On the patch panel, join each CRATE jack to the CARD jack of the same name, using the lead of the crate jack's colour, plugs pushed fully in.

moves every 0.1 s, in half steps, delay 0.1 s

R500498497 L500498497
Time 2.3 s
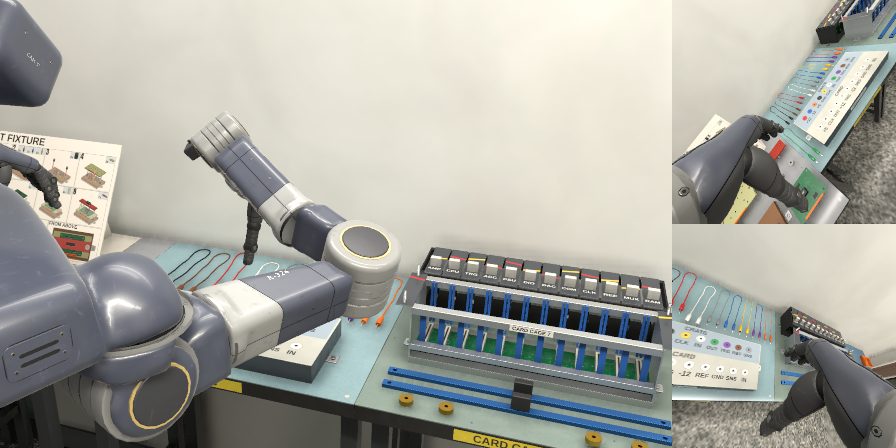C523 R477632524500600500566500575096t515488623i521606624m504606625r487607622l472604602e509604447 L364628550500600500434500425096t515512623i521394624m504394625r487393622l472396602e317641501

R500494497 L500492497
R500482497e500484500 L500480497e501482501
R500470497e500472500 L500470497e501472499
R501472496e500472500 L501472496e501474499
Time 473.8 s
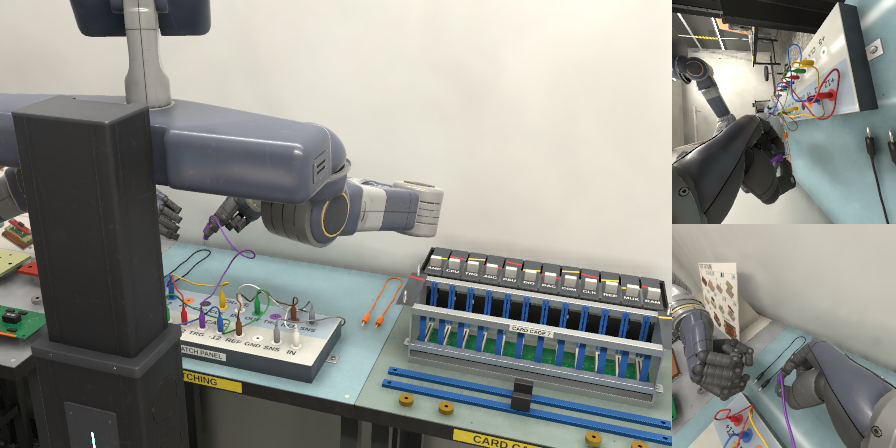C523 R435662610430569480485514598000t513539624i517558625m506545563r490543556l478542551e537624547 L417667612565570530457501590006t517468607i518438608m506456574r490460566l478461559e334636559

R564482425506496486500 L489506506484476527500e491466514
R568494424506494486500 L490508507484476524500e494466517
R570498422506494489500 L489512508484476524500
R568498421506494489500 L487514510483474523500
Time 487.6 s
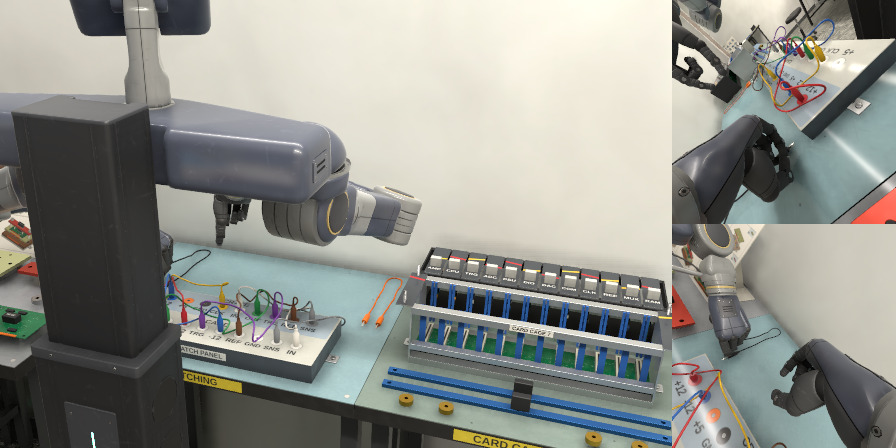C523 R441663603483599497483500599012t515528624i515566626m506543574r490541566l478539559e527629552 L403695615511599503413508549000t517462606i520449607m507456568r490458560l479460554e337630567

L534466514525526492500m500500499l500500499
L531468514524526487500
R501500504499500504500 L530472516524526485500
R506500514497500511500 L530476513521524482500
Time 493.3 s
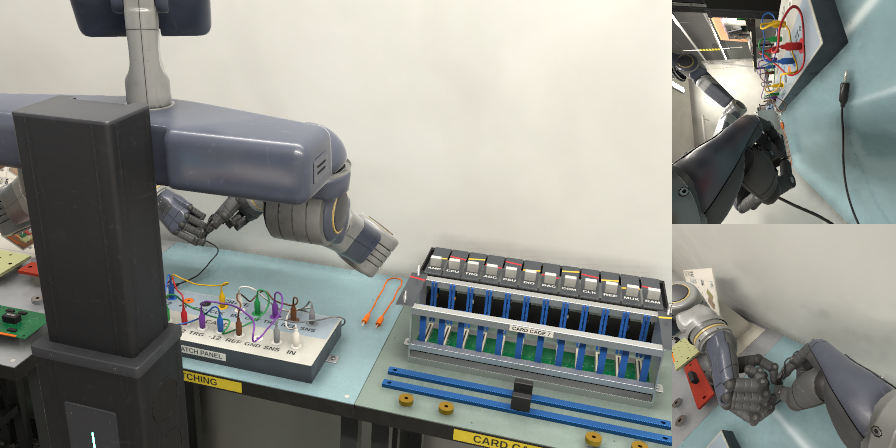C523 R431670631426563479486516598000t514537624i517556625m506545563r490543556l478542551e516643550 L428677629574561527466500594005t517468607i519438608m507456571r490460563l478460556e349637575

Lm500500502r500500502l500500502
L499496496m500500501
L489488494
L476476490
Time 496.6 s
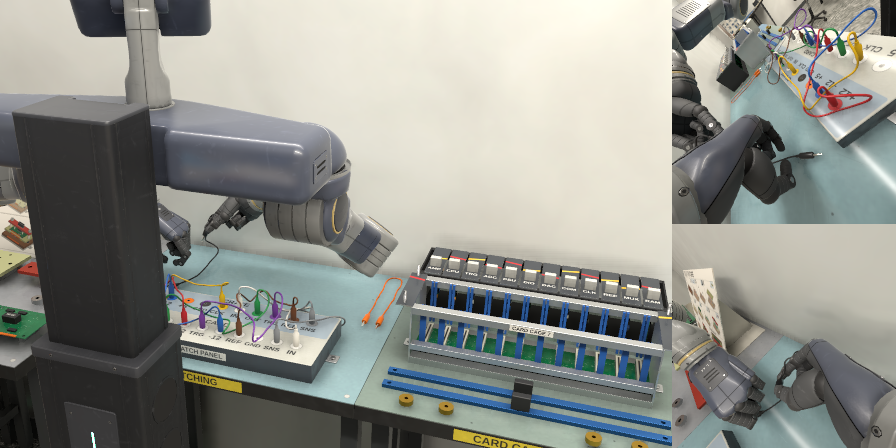C523 R431670631426563479486516598000t514537624i517556625m506545563r490543556l478542551e516643550 L410689619501600503407500536006t517468607i518438608m506457574r490460566l479461559e338624572

L499508496496492501500
hold
hold
hold
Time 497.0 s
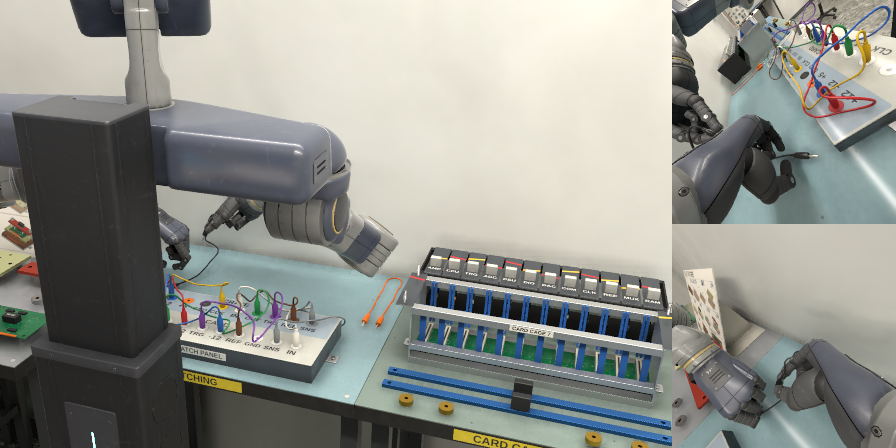C523 R431670631426563479486516598000t514537624i517556625m506545563r490543556l478542551e516643550 L410691619500600500405500531006t517468607i518438608m506457574r490460566l479461559e338625572

hold
L500500494500506500500
L499504490500514500500
L496508484500522500500
L493510482500528500500
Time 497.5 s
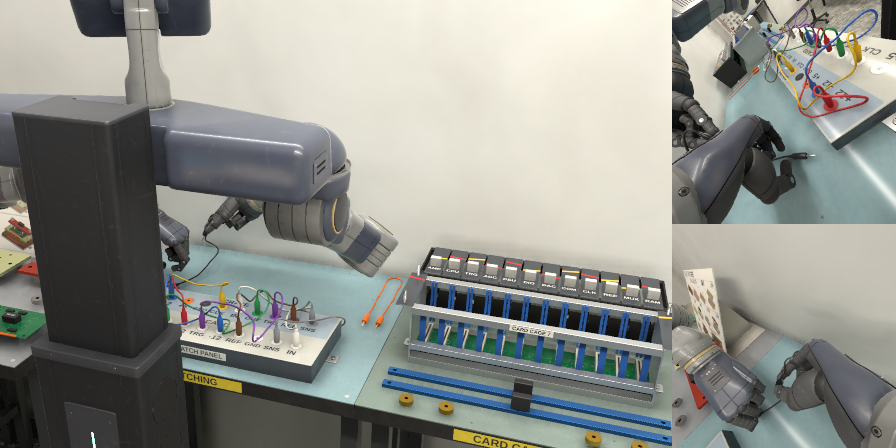C523 R431670631426563479486516598000t514537624i517556625m506545563r490543556l478542551e516643550 L409692618500600500407500538006t517468607i518438608m506457574r490460566l479461559e339626572

L493512479500532500500e514496517
L493512479501534501500
L492514480501534501500
L493518482500530500500
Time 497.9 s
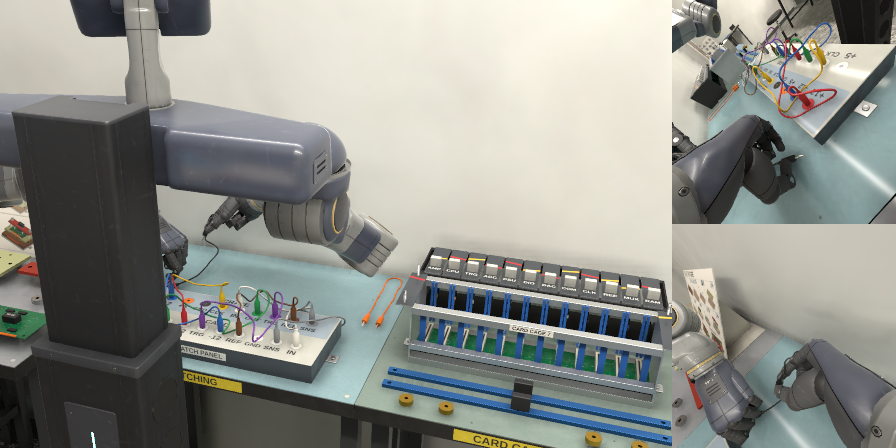C523 R431670631426563479486516598000t514537624i517556625m506545563r490543556l478542551e516643550 L407695614500600501419500559006t517468607i518438608m506457574r490460566l479461559e341625575

L496524487500520500500
L499530490500512500500
L500526494
L500516497
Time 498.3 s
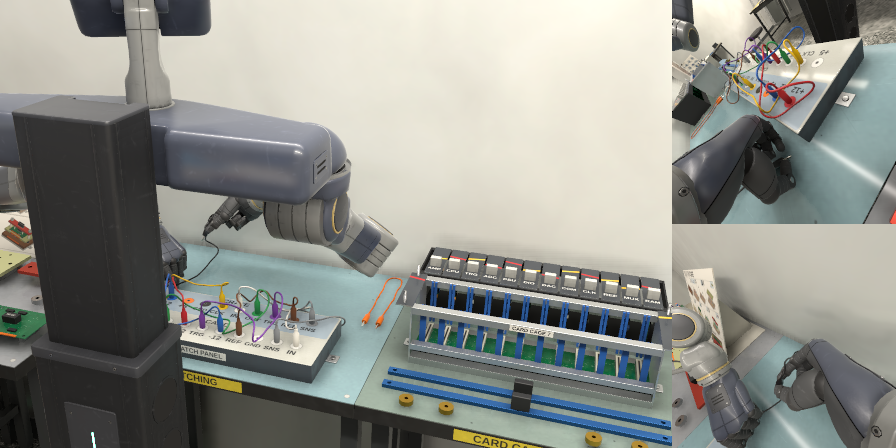C523 R431670631426563479486516598000t514537624i517556625m506545563r490543556l478542551e516643550 L406701611500600500428500570006t517468607i518438608m506457574r490460566l479461559e343628576

L500508497
hold
L501498499
hold
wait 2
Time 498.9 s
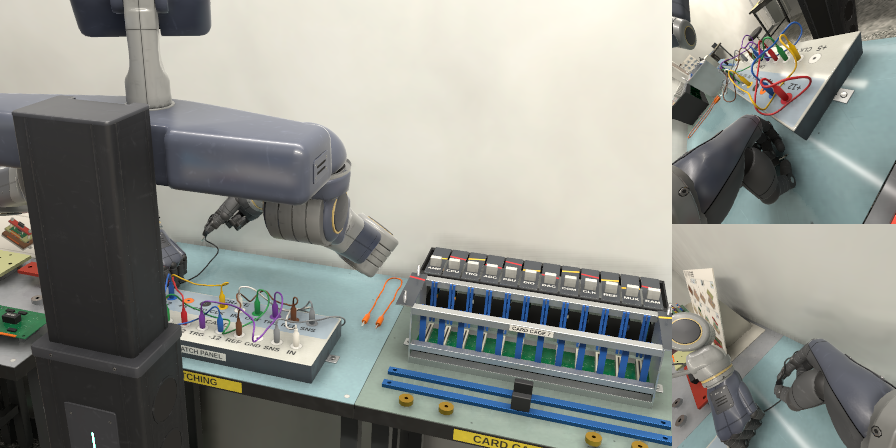C523 R431670631426563479486516598000t514537624i517556625m506545563r490543556l478542551e516643550 L406702611500600500428500570006t517468607i518438608m506457574r490460566l479461559e344629576

Lt500495500i500506500
hold
hold
Li501506499
Li501506499
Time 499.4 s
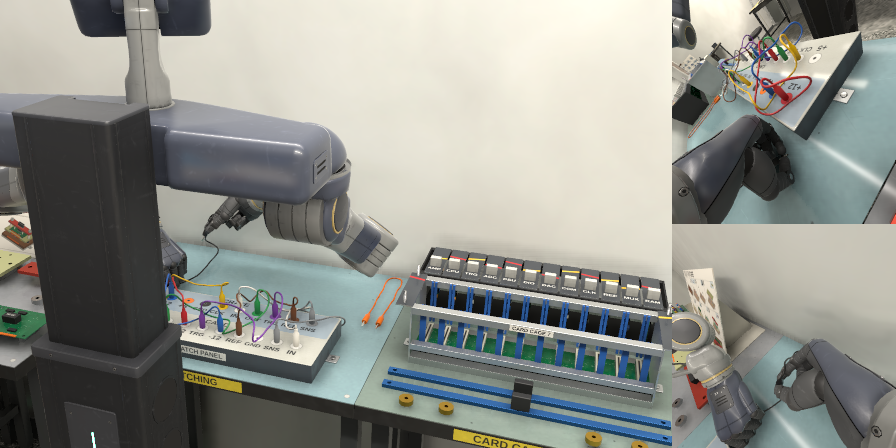C523 R431670631426563479486516598000t514537624i517556625m506545563r490543556l478542551e516643550 L406702611500600500428500570000t517463607i518443609m506457574r490460566l479461559e344629576

hold
Lt500498500
L500500497t500500499i500501499
L500502497t501497497i501503498m500500498r500500498l500500498
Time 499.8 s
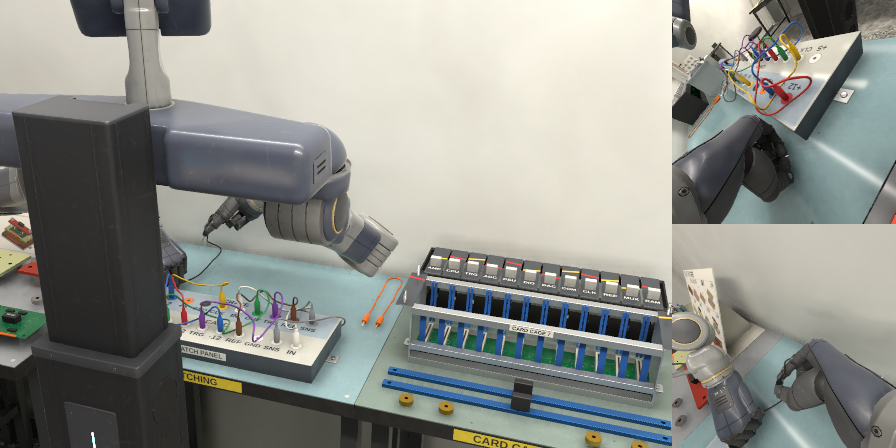C523 R431670631426563479486516598000t514537624i517556625m506545563r490543556l478542551e516643550 L406702611500600500428500570000t517463607i519448608m506457574r490460566l479461559e344629576

Lt501496497i501504497m500500497r500500497
L501500499m500500497l501500497
L501500499i500504498m500500497r500500497
L503502497t500496498i500505498m500500497r500500497l501500498
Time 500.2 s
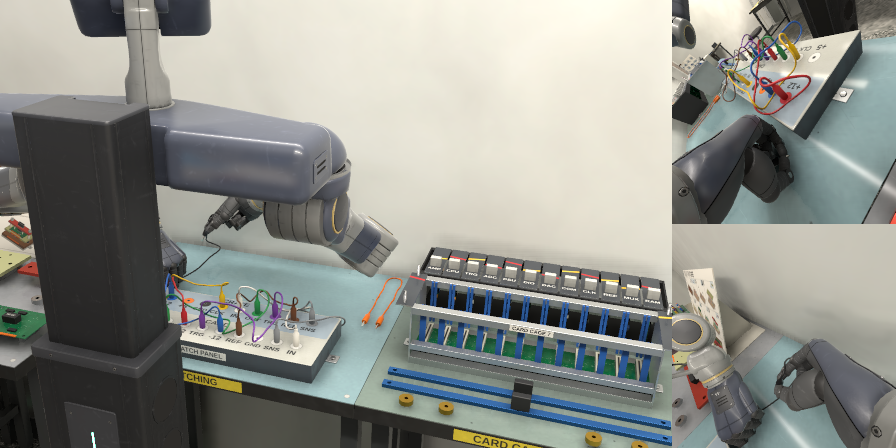C523 R431670631426563479486516598000t514537624i517556625m506545563r490543556l478542551e516643550 L406703611500600500428500570000t518462605i520448607m506457571r490460563l479461557e344629576

Lm500500497l500500498
L501502499m500500497r500500497l500500498
hold
Lm500500497r500499497l500499498
hold
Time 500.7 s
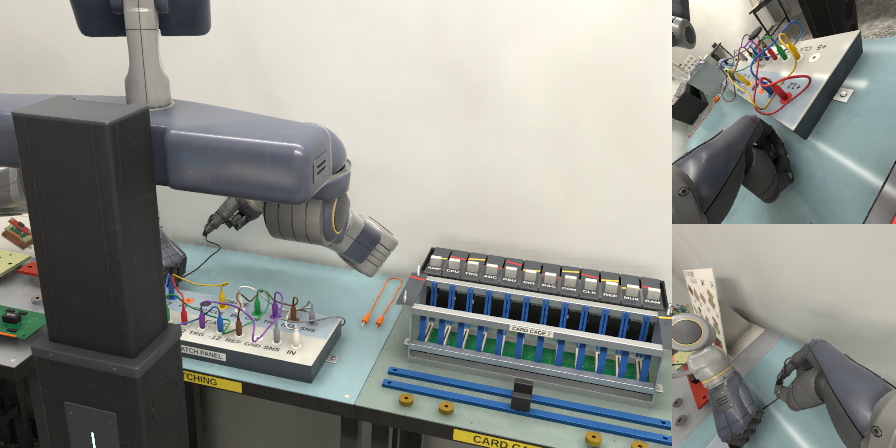C523 R431670631426563479486516598000t514537624i517556625m506545563r490543556l478542551e516643550 L406703611500600500428500570000t518463605i519449607m506456566r491460559l479460554e344630576

Li501504498m500500497l500499498
L501500499m500499498r499499498
hold
Lm500499499r499499499l500499499
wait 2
R501484487501498496500 L500482497
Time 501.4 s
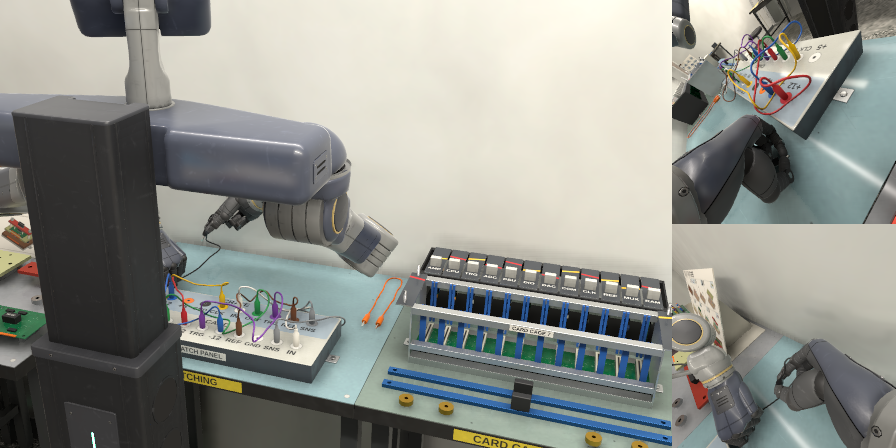C523 R431670631426563479486516598000t514537624i517556625m506545563r490543556l478542551e516643550 L406703611500600500428500570000t518463605i520449607m506455563r490458556l478458551e344630576

R503466472503498492500 L500462497
R504448453506498486500 L501446499501502499500
R504442434509494480500 L504438499503504497500e490472504
R507456417509494477500e541480490 L503442503510510490500e487474499
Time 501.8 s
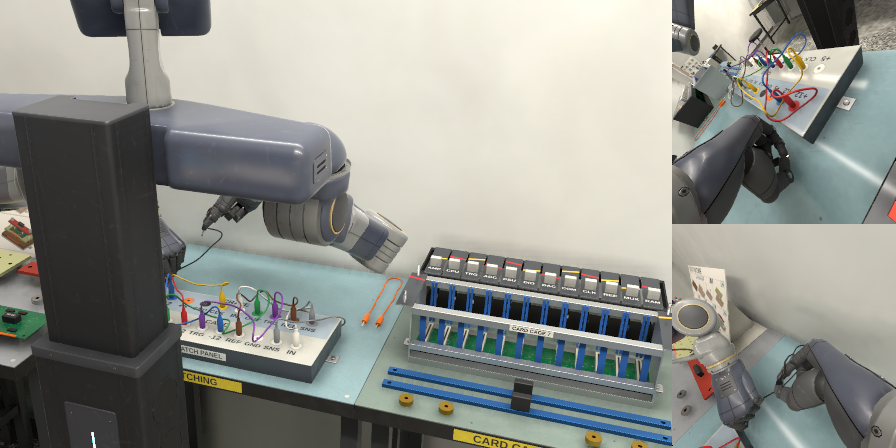C523 R432662624431570480486514598000t514537624i517556625m506545563r490543556l478542551e520641549 L406694612501600501429500570000t518463606i520449608m506455563r490458556l478458551e343627576

R509478404509494477500e541490482 L504452507516516482500
R507490400509494477500e537496480 L504462510518518479500
R509496398507492479500e530498482 L506468511518520476500
R509498398507492479500e526496483 L504476510518518476500
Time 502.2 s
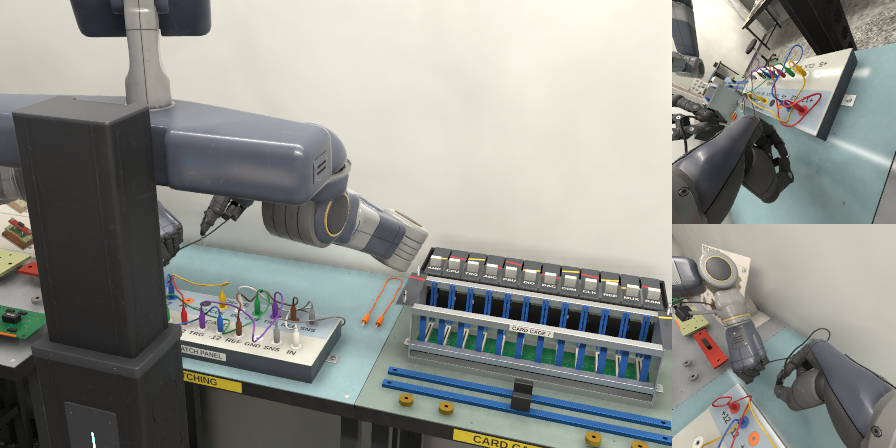C523 R434658604445582483484509598000t514537624i517556625m506545563r490543556l478542551e529639546 L407685614515598512438500578000t518463606i520449608m506455563r490458556l478458551e339624574

R509502401507494479500e520494489 L504480507518516473500
R507516414507494482500 L504482507518516473500
R506536432504494484500 L503486508517516472500
R504556462 L503490508517514472500
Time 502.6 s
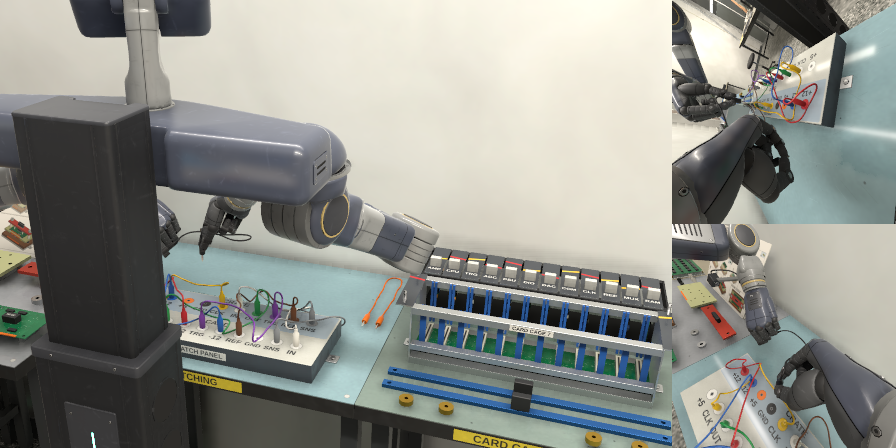C523 R436661584458590486481506598000t514537624i517556625m506545563r490543556l478542551e534639542 L409680617536591521448500586000t518463606i520449608m506455563r490458556l478458551e337627569

R501568484500498497500e503530472 L503492508514514472500
R501568496e502526473 L501492507514514472500
R501558499e499524476 L501494507516514470500
R501544499e499520482 L504496504514512472500
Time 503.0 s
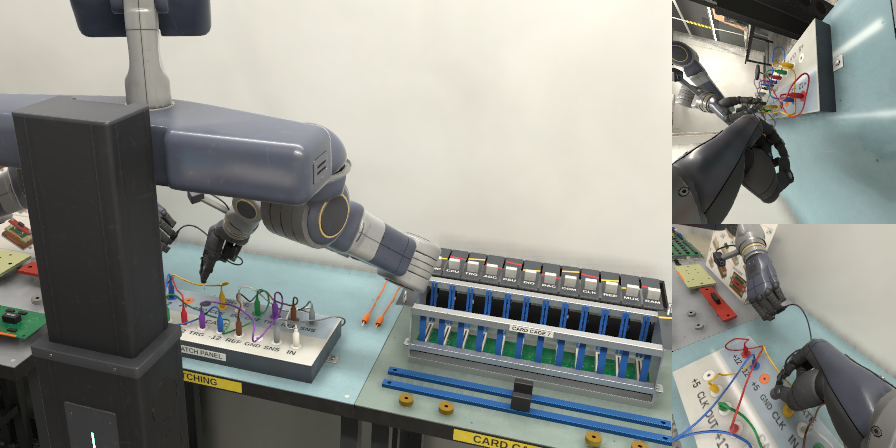C523 R436675581461591486480507598000t514537624i517556625m506545563r490543556l478542551e534645537 L410678619558577526458501591000t518463606i520449608m506455563r490458556l478458551e337632566

R500528497e499512487 L503498506513512473500
R500514497e500506494 L503498506510510479500
L503498503506506486500
hold
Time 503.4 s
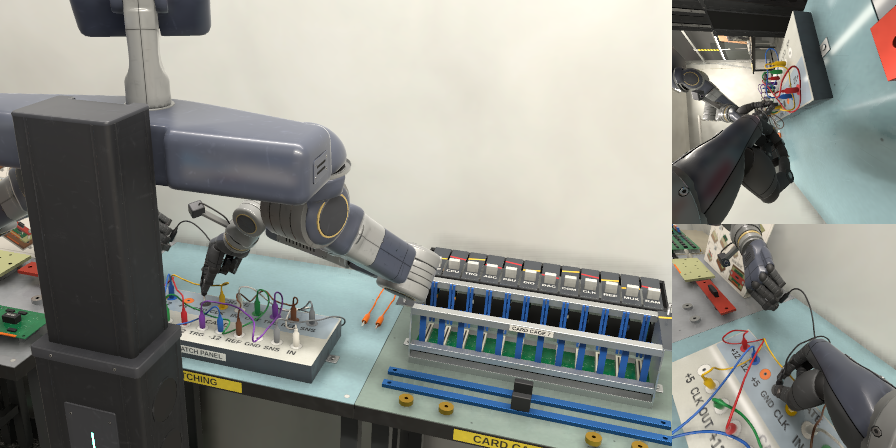C523 R436681581461591486480507598000t514537624i517556625m506545563r490543556l478542551e534648533 L411677621573563527465500594000t518463606i520449608m506455563r490458556l478458551e338637564

L503498497501502499500
hold
hold
R501498499
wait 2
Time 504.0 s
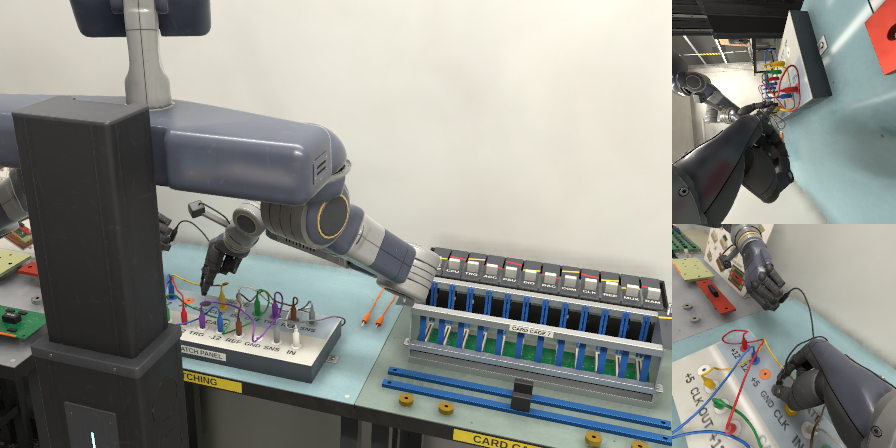C523 R436680581461591486480507598000t514537624i517556625m506545563r490543556l478542551e534648534 L411677621574562526467500594000t518463606i520449608m506455563r490458556l478458551e339638564

Lt501496499i501505497r500499499
hold
R503502497
R504504499
R503506500
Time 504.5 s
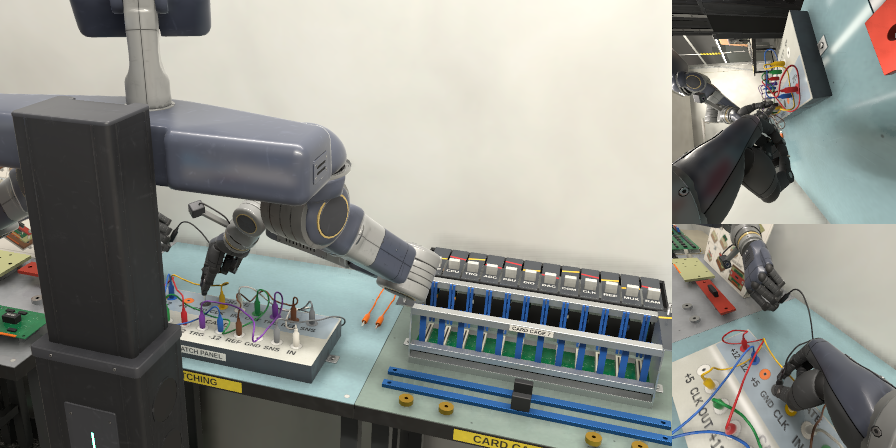C523 R436680581461591486480507598000t514537624i517556625m506545563r490543556l478542551e534648533 L411677621574562526467500594000t518463606i520449608m506455563r490457556l478458551e339638564

R501508499
R500508497
R500508497
R501508499
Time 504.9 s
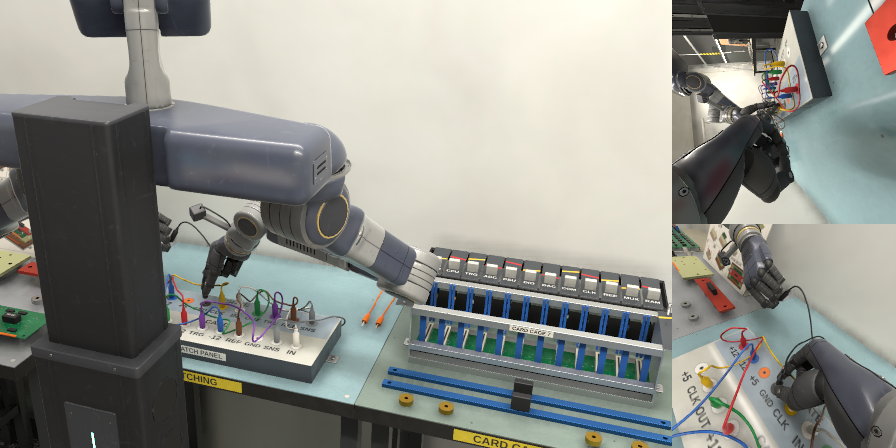C523 R436682582461591486480506598000t514537624i517556625m506545563r490543556l478542551e534649533 L411677621574562526467500594000t518463606i520449608m506455563r490457556l478458551e339638564

R501508499
hold
hold
hold
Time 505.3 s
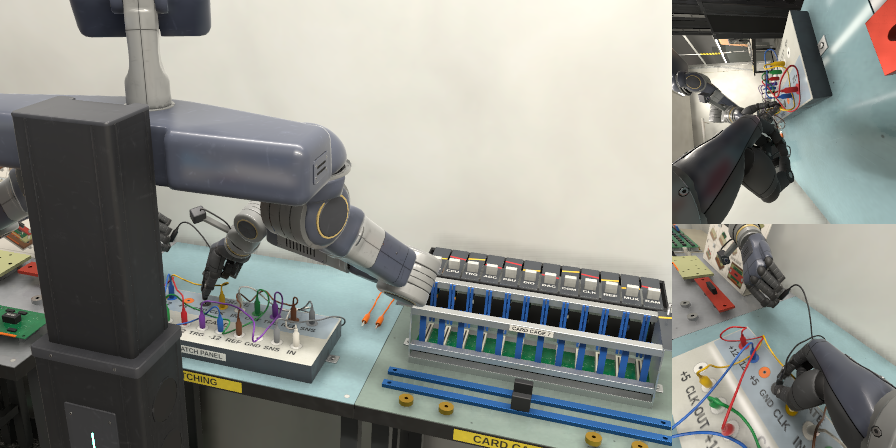C523 R436683582461591486480506598000t514537624i517556625m506545563r490543556l478542551e534649532 L411677621574562526467500594000t518463606i520449608m506455563r490457556l478458551e339638564

R501510496t505534483i506466481
R501516496t506535482i507465479
R501518499i507464479
R501518499t506536482
R501520496
